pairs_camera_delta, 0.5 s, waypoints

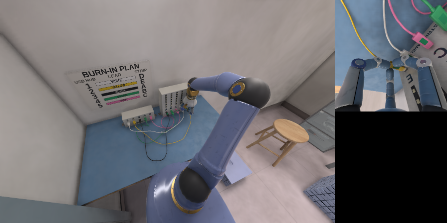R 147 -7 822, 0 57 82, -36 -77 53, 11, tips 0 -11 131, 13 4 133, -15 5 134. Base. Camera 1419, 0 -69 -73

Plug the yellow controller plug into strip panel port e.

position x=-2 y=-5 z=+3 rotation rx=+3.1 ry=-0.9 rz=+0.8 grip=-11 thumb thumb_x=+0 thumb_y=+2 thumb_z=-1 index index_x=-8 index_y=-2 index_z=-5 middle middle_x=+10 middle_y=-3 middle_z=-6
